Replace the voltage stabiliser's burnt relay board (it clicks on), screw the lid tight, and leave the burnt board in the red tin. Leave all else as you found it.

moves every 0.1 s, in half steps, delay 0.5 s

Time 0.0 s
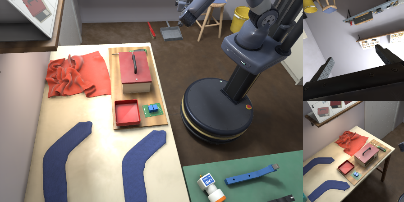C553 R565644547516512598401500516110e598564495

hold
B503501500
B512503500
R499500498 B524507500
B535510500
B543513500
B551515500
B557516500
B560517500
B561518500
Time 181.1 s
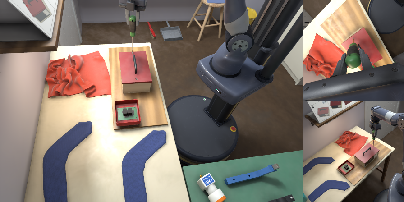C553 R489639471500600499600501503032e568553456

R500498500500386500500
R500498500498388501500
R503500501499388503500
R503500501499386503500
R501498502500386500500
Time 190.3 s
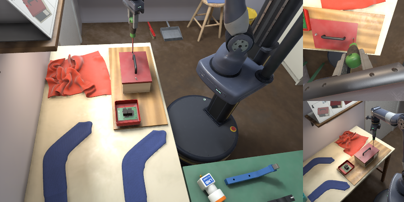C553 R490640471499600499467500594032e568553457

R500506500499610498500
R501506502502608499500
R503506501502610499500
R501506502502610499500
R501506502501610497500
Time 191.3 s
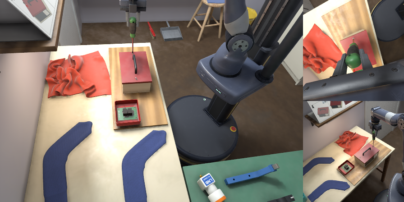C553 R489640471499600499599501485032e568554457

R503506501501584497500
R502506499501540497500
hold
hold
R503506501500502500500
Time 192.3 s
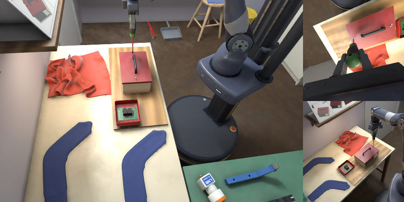C553 R489641471499600499510499401032e568553457

R503490501498416501500
R502498499498398501500
R502500499499394503500
R502500499501394502500
R503500501501396502500
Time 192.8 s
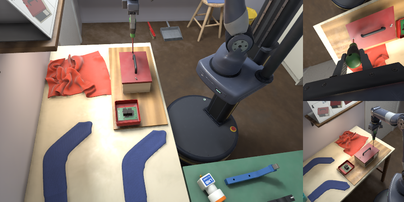C553 R489640471499600499517499401032e568553457

R502502499498396501500
R502502499498402501500
R503500501500438500500
R503498501500478500500
hold
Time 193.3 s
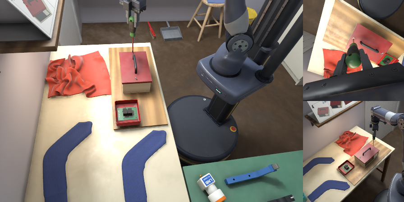C553 R489639471499600499590501457032e568553456

hold
R500504500
R500508500500508500500
R502506499500544500500
R502504499502584499500
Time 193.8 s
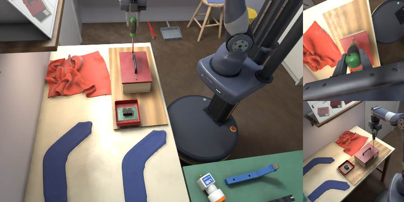C553 R490640471499600499599501514032e568553457

R500506500502604499500
R501506502501610497500
R501506502499610498500
R501506502500604500500
R500506500500580500500
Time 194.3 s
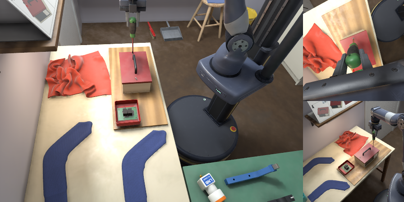C553 R489641471499600499600501492032e568553456

R500500500500480500500
hold
hold
hold
hold
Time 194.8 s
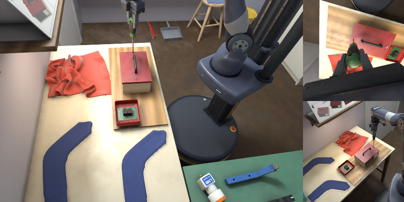C553 R489641471499600499552499414032e568554457

R500500500500496500500
R500500500500492500500
R502496499
R502492499
R502484499
R501476502500496500500
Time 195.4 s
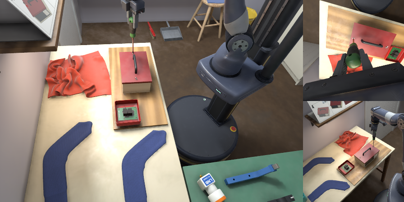C553 R489640471499600499564499423032e567554457

R501476502
R502484503501496502500
hold
hold
R501496502
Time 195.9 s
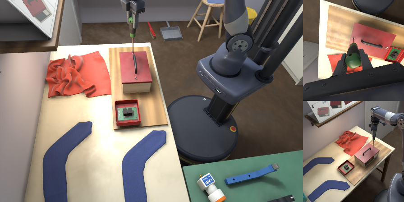C553 R489640471500600498565499424032e568554457

R501502502
R501502502503504501500
R500500500503510501500
R502498499500508500500
hold
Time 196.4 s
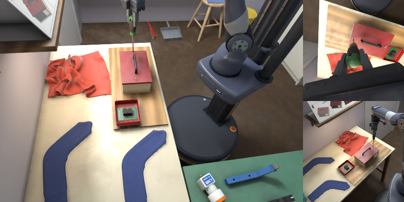C553 R489639471500600497566498425032e568553457

R503492501
R503482501
hold
hold
hold
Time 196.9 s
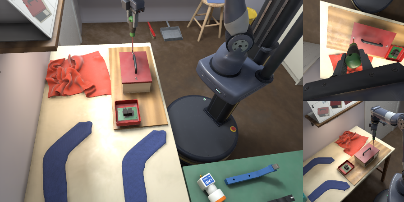C553 R489640471499600499562500422032e568553457

R512488493500466500500
R522480486500430500500
R528482481500410500500
R529488478500398500500
R525492475498392501500
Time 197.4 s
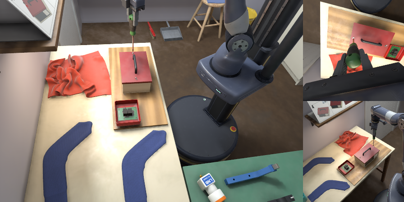C553 R489637471499600499562499422032e569553457

R523494472498392501500
R519494470500390500500
R516494469500392500500
R515496467499390498500
R512498467499392498500
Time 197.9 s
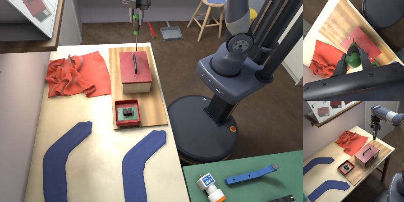C553 R495634466500600500599500485032e575550454

R510500466497390499500
R510498466497392499500
R510498466500390500500
R509498464500392500500
R509500464499390498500
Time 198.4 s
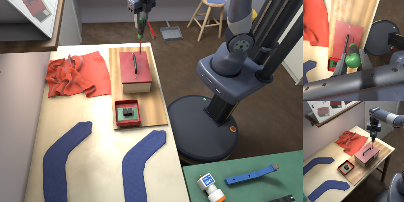C553 R500633457500600500562500578032e580548451

R509500464499390498500
R508500467497392499500
R508498467498392501500
R507498465500390500500
R506500464500390500500
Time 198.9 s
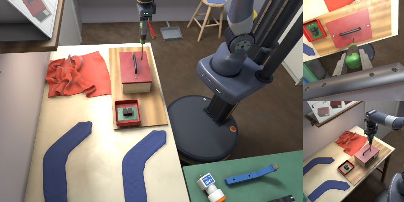C553 R502633448500600501465499594032e582547448

R502502466499392498500
R502502468499392498500
R499502468499390498500
R495504468500392500500
R488506470500392500500
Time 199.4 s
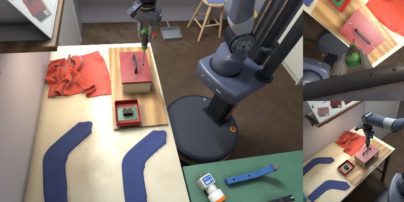C553 R504633438500600501401499516032e583547446

R485508472500394500500
R484508474500402500500
R486506478502418499500
R490502487500452500500
R498500497500484500500
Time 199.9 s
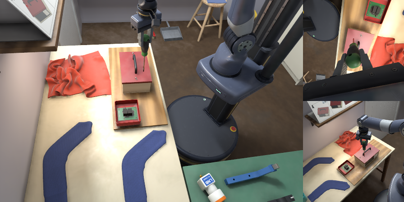C553 R503635428499600502436501423032e581548443

hold
hold
R490500506
R480502510
R478506511
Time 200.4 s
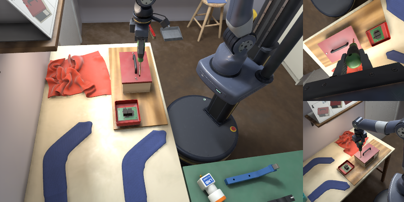C553 R499636423498600502500502400032e578549441

R482506509
R489508505
R496508500
R502506499
R503504498
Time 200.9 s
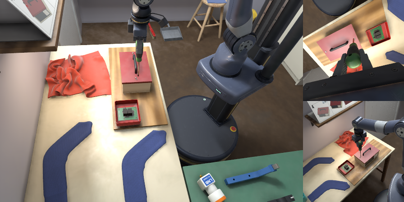C553 R497637424498600502501502400032e575550441

R505500497
R505496497
hold
R503496498
R505496497
